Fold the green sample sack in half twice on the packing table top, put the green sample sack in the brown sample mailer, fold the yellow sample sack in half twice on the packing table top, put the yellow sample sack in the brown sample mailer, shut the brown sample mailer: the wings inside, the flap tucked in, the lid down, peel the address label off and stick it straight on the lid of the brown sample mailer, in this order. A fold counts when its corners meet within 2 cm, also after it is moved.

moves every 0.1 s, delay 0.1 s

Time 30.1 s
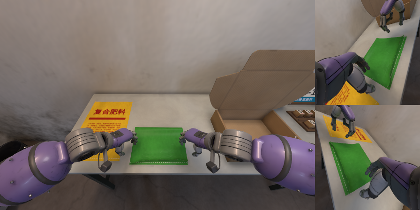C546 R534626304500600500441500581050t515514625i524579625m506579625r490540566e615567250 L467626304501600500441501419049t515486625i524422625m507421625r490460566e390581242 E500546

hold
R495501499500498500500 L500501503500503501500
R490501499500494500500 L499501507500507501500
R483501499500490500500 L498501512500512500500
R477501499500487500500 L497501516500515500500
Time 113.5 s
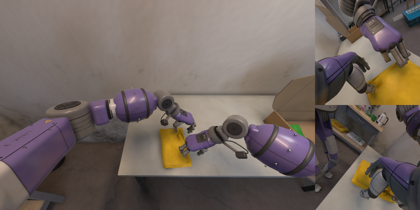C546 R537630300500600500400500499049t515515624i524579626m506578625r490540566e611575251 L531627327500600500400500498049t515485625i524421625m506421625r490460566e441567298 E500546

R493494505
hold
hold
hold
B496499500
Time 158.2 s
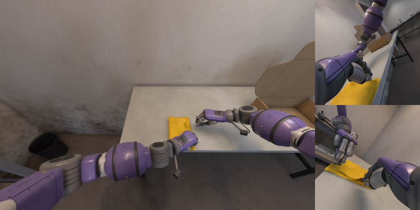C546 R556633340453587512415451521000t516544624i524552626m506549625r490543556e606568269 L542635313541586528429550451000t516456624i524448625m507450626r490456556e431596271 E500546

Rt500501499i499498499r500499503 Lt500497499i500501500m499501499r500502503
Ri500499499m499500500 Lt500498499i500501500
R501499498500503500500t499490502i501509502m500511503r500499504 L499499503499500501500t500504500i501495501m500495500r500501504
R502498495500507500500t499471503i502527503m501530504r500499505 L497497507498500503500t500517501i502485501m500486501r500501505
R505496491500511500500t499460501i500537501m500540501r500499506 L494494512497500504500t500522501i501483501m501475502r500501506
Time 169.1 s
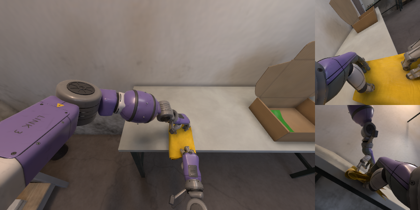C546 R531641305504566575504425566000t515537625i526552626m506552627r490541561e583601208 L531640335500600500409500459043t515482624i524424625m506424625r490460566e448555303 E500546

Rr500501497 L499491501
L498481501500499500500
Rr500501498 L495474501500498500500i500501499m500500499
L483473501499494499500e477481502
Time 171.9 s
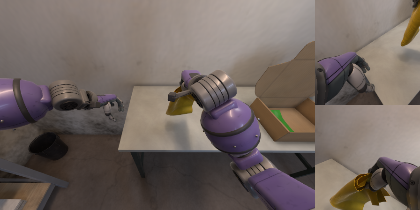C546 R525575343501592539501461592000t514537625i525548625m506551627r490543556e568594274 L453604334520598495475500403044t515482624i523424625m506423625r490460566e383537265 E500546

R477494539497499500500e484478528
R481496532498499500500e496477523
R488498521e499484515
R494500511
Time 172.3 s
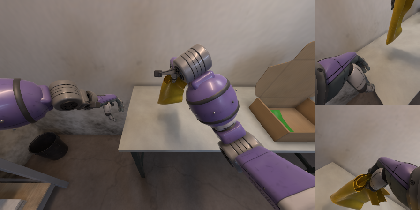C546 R515572358500594534500466594000t514537625i525548625m506551627r490543556e561585286 L453604334520598495475500403044t515482624i523424625m506423625r490460566e383537265 E500546

R498501504
hold
hold
hold
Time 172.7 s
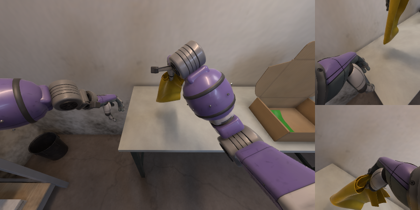C546 R514571361500594535500465594000t514537625i525548625m506551627r490543556e560583288 L453604334521598495475500403044t515482624i523424625m506423625r490460566e383537265 E500546

hold
hold
hold
hold
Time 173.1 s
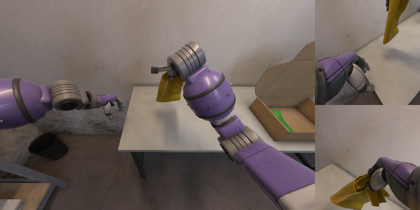C546 R514571361500594535500465594000t514537625i525548625m506551627r490543556e560583287 L453604334521598495475500403044t515482624i523424625m506423625r490460566e383537265 E500546

R500500500499500500500
hold
hold
hold
hold
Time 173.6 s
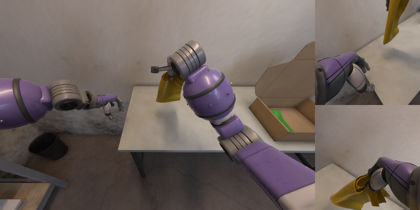C546 R514571361500594534500466594000t514537625i525548625m506551627r490543556e560583288 L453604334521598495475500403044t515482624i523424625m506423625r490460566e383537265 E500546

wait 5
B500498500
B500496500
B500494500
B500493500
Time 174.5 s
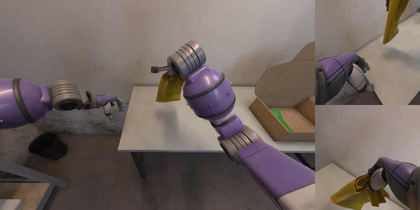C546 R514571361500594534500466594000t514537625i525548625m506551627r490543556e561583288 L453604334521598495475500403044t515482624i523424625m506423625r490460566e383537265 E500546

B500491500
B500489500
B500487499
B500485499
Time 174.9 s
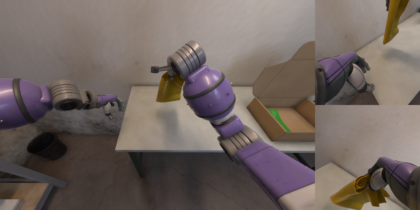C546 R514571361500594534500466594000t514537625i525548625m506551627r490543556e561583288 L453604334521598495475500403044t515482624i523424625m506423625r490460566e383537265 E500546

B500483500
B500482500
B500480500
B500478499
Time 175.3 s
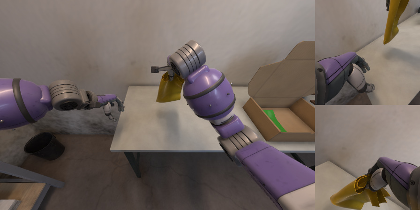C546 R514571361500594534500466594000t514537625i525548625m506551627r490543556e560583288 L453604334521598495475500403044t515482624i523424625m506423625r490460566e383537265 E500546

B500476499
B500475499
B500474500
B499472500
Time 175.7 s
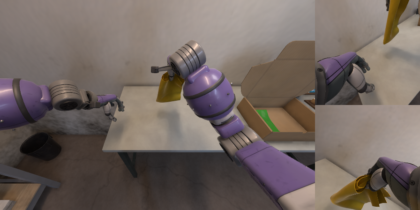C546 R514571361500594534500466594000t514537625i525548625m506551627r490543556e560583288 L453604334520598495475500403044t515482624i523424625m506423625r490460566e382537265 E500546

B499471500
B500470499
B500468499
B500467499
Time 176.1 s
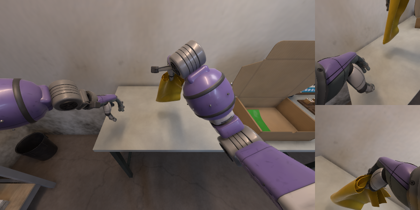C546 R514571361500594534500466594000t514537625i525548625m506551627r490543556e560583288 L453604334521598495475500403044t515482624i523424625m506423625r490460566e383537265 E500546

B500465500
B500464500
B500464499
B500462499
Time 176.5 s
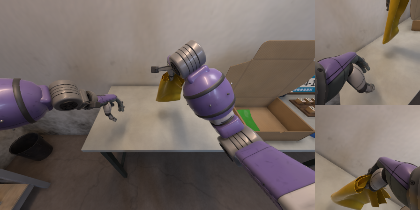C546 R514571361500594534500466594000t514537625i525548625m506551627r490543556e560583288 L453604334520598495475500403044t515482624i523424625m506423625r490460566e382537265 E500546

L500500500 B499462499
B499461499
B500461499
B500460499
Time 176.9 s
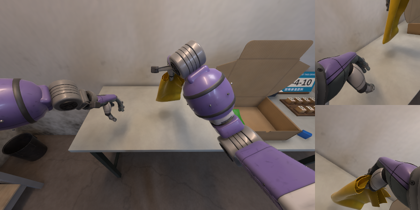C546 R514571361500594534500466594000t514537625i525548625m506551627r490543556e560583288 L453604334520598495475500403044t515482624i523424625m506423625r490460566e382537264 E500546

B500460499
B500459499
B500458500
B499457500
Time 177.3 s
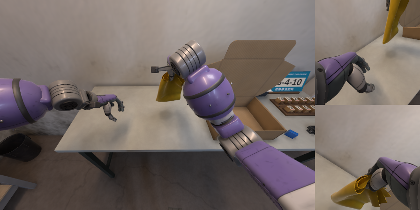C546 R514571361500594534500466594000t514537625i525548625m506551627r490543556e560583288 L453604334520598495475500403044t515482624i523424625m506423625r490460566e382537264 E500546

B499458499
B500458499
B500459499
B500459499
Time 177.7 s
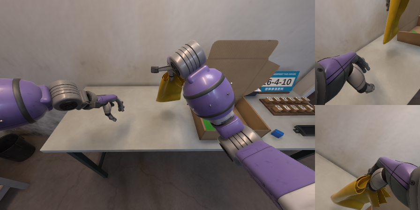C546 R514571361500594534500466594000t514537625i525548625m506551627r490543556e560583288 L453604334520598495475500403044t515482624i523424625m506423625r490460566e382537265 E500546

B500459499
B500459499
B499459499
B499459499
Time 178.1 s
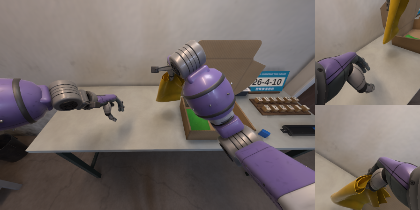C546 R514571361500594534500466594000t514537625i525548625m506551627r490543556e560583288 L453604334520598495475500403044t515482624i523424625m506423625r490460566e383537265 E500546

B500460499
B500461499
B500461500
B500462500
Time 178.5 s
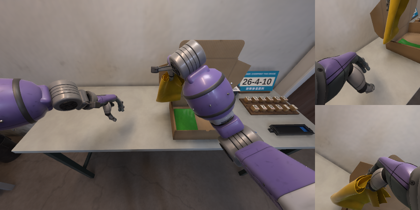C546 R514571361500594534500466594000t514537625i525548625m506551627r490543556e560583288 L453604334520598495475500403044t515482624i523424625m506423625r490460566e382537265 E500546

B500462499
B499463499
B499465499
B500466499
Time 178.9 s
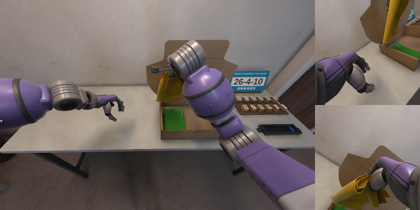C546 R514571361500594534500466594000t514537625i525548625m506551627r490543556e560583288 L453604334520598495475500403044t515482624i523424625m506423625r490460566e382537264 E500546

B500468499
B500469500
B500469500
B500471499
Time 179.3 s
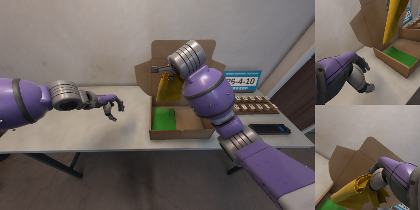C546 R514571361500594534500466594000t514537625i525548625m506551627r490543556e560583287 L453604334521598495475500403044t515482624i523424625m506423625r490460566e383537264 E500546

B500473499
B500474500
B500475500
B499477499
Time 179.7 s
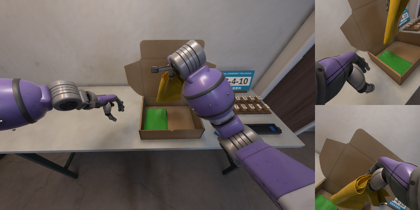C546 R514571361500594534500466594000t514537625i525548625m506551627r490543556e560583288 L453604334521598495475500403044t515482624i523424625m506423625r490460566e383537264 E500546

B499478499
B500480500
B500482500
B500484500
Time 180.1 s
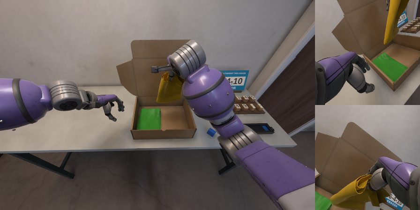C546 R514571361500594534500466594000t514537625i525548625m506551627r490543556e560583288 L453604334520598495475500403044t515482624i523424625m506423625r490460566e382537265 E500546

B500485500
B500487500
B500489499
B500491499
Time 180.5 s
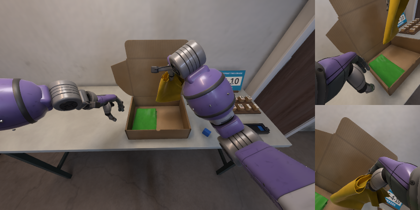C546 R514571361500594534500466594000t514537625i525548625m506551627r490543556e560583288 L453604334520598495475500403044t515482624i523424625m506423625r490460566e382537265 E500546

B500493500
B500495500
hold
B500499500
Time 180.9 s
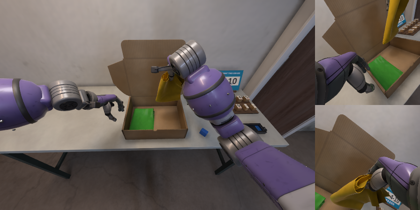C546 R514571361500594534500466594000t514537625i525548625m506551627r490543556e560583288 L453604334520598495475500403044t515482624i523424625m506423625r490460566e382537264 E500546

hold
hold
hold
hold
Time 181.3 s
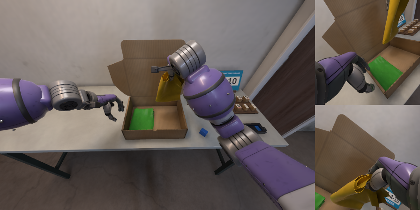C546 R514571361500594534500466594000t514537625i525548625m506551627r490543556e560583288 L453604334521598495475500403044t515482624i523424625m506423625r490460566e383537264 E500546

hold
hold
hold
hold
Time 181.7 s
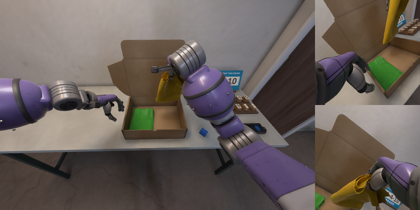C546 R514571361500594534500466594000t514537625i525548625m506551627r490543556e560583288 L453604334521598495475500403044t515482624i523424625m506423625r490460566e383537264 E500546

hold
hold
hold
hold
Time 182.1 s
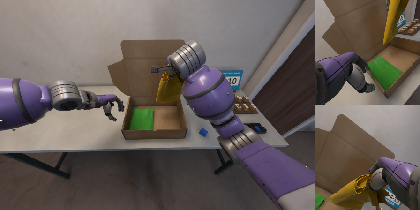C546 R514571361500594534500466594000t514537625i525548625m506551627r490543556e560583288 L453604334521598495475500403044t515482624i523424625m506423625r490460566e383537264 E500546

hold
hold
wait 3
R499508504
R498518509501499500500
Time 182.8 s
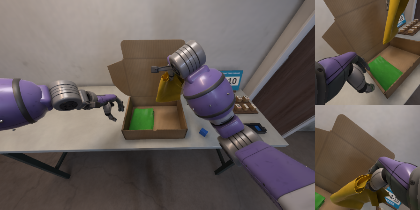C546 R514571361500594534500466594000t514537625i525548625m506551627r490543556e560583288 L453604334521598495475500403044t515482624i523424625m506423625r490460566e383537265 E500546

R497531516502499500500
R496539521502499500500
R496545521502499500500
R497544517
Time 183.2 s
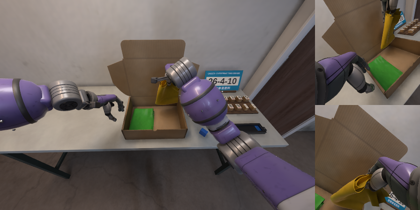C546 R512585369500593536498464593000t514537625i525548625m506551627r490543556e560587284 L453604334520598495475500403044t515482624i523424625m506423625r490460566e383537264 E500546

R498542510
R499539503499500500500
R500534495496500501500e503508490
R501532488494500500500e505507490
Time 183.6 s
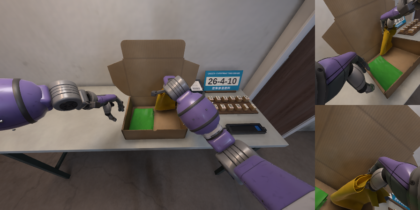C546 R512603372500594535498465594000t514537625i525548625m506551627r490543556e560592279 L453604334520598495475500403044t515482624i523424625m506423625r490460566e383537264 E500546

R501532481492500500500
R500531477491500500500
R500530474490500500500
R501528474490500500500
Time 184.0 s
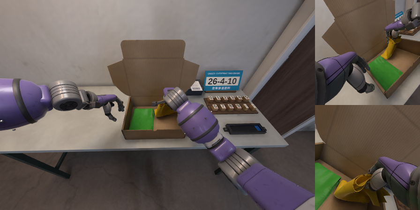C546 R512616363500597524498476597000t514537625i525548625m506551627r490543556e561596274 L453604334521598495475500403044t515482624i523424625m506423625r490460566e383537265 E500546

R501527474490500500500
R501526475490500500500
R500525476489500500500
R500523479489500499500
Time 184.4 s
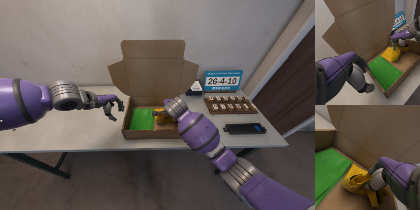C546 R512628352499600510498490600000t514537625i525548625m506551627r490543556e562600268 L453604334521598495475500403044t515482624i523424625m506423625r490460566e383537265 E500546

R500522481488500499500
R500519484490500500500
R500514489493500500500
R501509493495500500500
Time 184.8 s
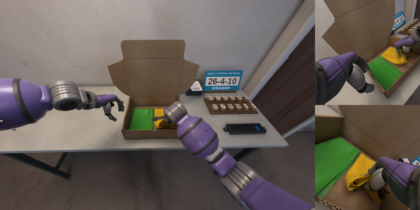C546 R512636344500600495498505600000t514537625i525548625m506551627r490543556e562601266 L453604334521598495475500403044t515482624i523424625m506423625r490460566e383537265 E500546

R500504497e502498502
Re503498502
hold
R500502500
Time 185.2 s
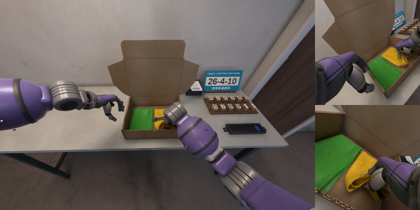C546 R512638343500600492498508600000t514537625i525548625m506551627r490543556e562601266 L453604334521598495475500403044t515482624i523424625m506423625r490460566e383537265 E500546

hold
Rt503520493i496491496m500490494
R500502499t502510496i499500499m501499497r500499502
R500502498t502492500i501516502m500513499r500499505
R500502497t501478500i501526501m499524500r500498509
R500501498t501475500i499526499m499522499r500498508
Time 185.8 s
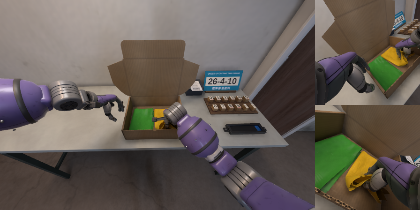C546 R512638342500600491498509600000t514538624i525553626m507554625r490542558e562601266 L453604334521598495475500403044t515482624i523424625m506423625r490460566e383537265 E500546

R500499499t500483500i499516499m500517500r500499505
R500499499i498507499r500500502
R500497499t500499500m500503500r500500501
R500494499
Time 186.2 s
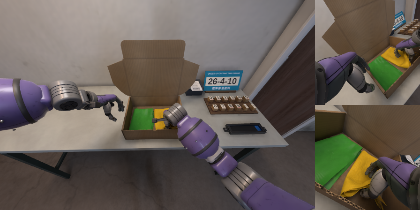C546 R512638341500600492498508600048t515515624i524578625m506578625r490540565e562601265 L453604334521598495475500403044t515482624i523424625m506423625r490460566e383537265 E500546

R500490498
R500486497501500500500
R500483499502500500500
R500480500503500500500
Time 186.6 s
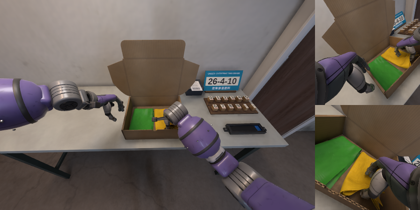C546 R512634341500600492498508600049t515515624i523579625m506579625r490540566e563601266 L453604334521598495475500403044t515482624i523424625m506423625r490460566e383537265 E500546

R500479503504500500500
R500479505504500500500
R500482510506500500500
R500485514507500500500
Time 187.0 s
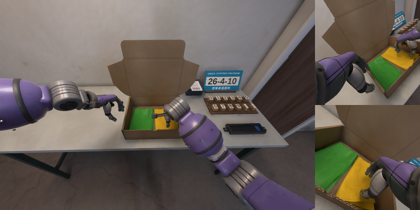C546 R512626342500600498498502600049t515515624i523579625m506579625r490540566e563600267 L453604334521598495475500403044t515482624i523424625m506423625r490460566e383537265 E500546

R500491513506500500500
R500495510505500500500
R500498505
hold
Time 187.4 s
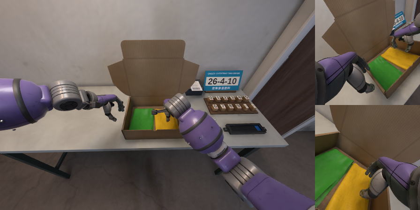C546 R512621347500600506498494600049t515515624i523579625m506579625r490540566e563599269 L453604334521598495475500403044t515482624i523424625m506423625r490460566e383537265 E500546

hold
hold
R501502499500499499500t500495500i500505500m500505500
R502504499499499497500t500489500i500511500m500511500
R503507498499499494500t500484500i500516500m500516500
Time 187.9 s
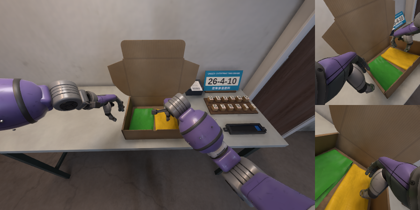C546 R512621348500600507497493600050t515514624i523579625m506580625r490540566e563599269 L453604334521598495475500403044t515482624i523424625m506423625r490460566e383537265 E500546

R504509498499498492500t500484500i500513500m500516500
R505510498499498491500i500510500
R506510498499498491500
R505510497499498491500
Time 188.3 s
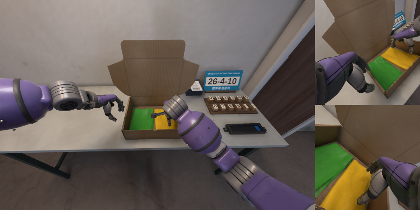C546 R515625347511599506495495600087t515496625i523597626m506598625r490540566e563599269 L453604334520598495475500403044t515482624i523424625m506423625r490460566e383537265 E500546

R505511497499498491500
R504511498500498492500
R504511499500499493500
R504512500500500494500
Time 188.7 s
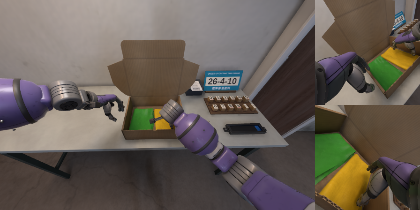C546 R517629346523597505491497600090t515494624i523599626m506599625r490540566e563599270 L453604334520598495475500403044t515482624i523424625m506423625r490460566e383537265 E500546

R503512500501500495500
R502513500501500496500
R502513500501500497500
R501513500
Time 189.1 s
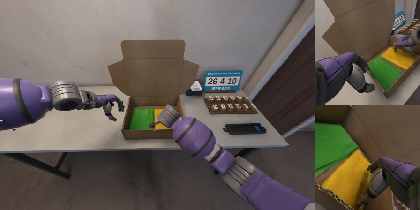C546 R519634346530595506491497600090t515494624i523599626m506599625r490540566e563599269 L453604334520598495475500403044t515482624i523424625m506423625r490460566e383537265 E500546

R500512500500500499500e501501500
R501509500
R504506500
R507502500
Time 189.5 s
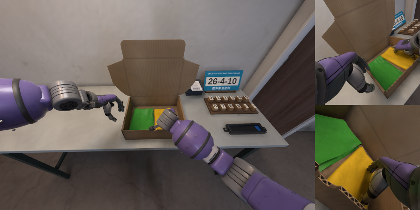C546 R519639345533594506491497600090t515494624i523599626m506599625r490540566e563599268 L453604334520598495475500403044t515482624i523424625m506423625r490460566e383537264 E500546

R509501500
R510501500
R511501500
R509501500
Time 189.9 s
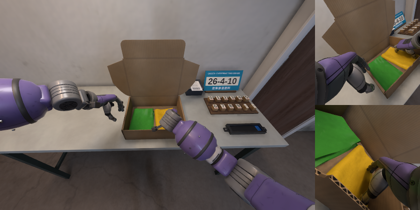C546 R523639346532594506491496599090t515494624i523599626m506599625r490540566e565599267 L453604334521598495475500403044t515482624i523424625m506423625r490460566e383537264 E500546

R506501500
R503501500
hold
Rt499500500
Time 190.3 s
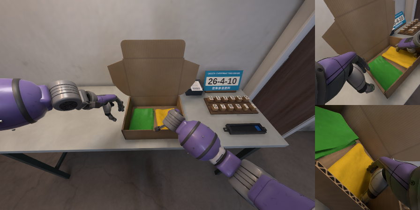C546 R525639346532594506491497600090t515494624i523599626m506599625r490540566e567599267 L453604334521598495475500403044t515482624i523424625m506423625r490460566e383537264 E500546

hold
R501500500
R500497500i501500500
R499493500
R497487501500500502500
R494482503500500504500
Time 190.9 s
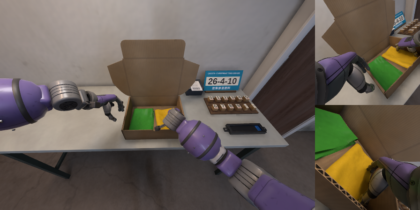C546 R525637346532594506491497600090t515494624i524599626m506599625r490540566e567599267 L453604334520598495475500403044t515482624i523424625m506423625r490460566e382537264 E500546

R489479505501501509500i499500500
R485478506501501513500t501500500
R483477507501501515500
R483478508500501514500
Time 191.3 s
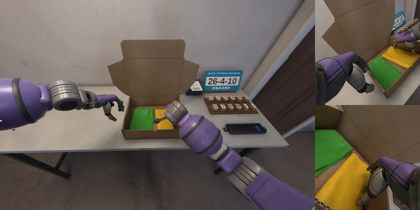C546 R520629348518598507492494600090t515494624i523599626m506599625r490540566e566598268 L453604334521598495475500403044t515482624i523424625m506423625r490460566e383537264 E500546

R486484506500501512500e497497506
R490489504501500508500
R496495502501500504500
R499498501
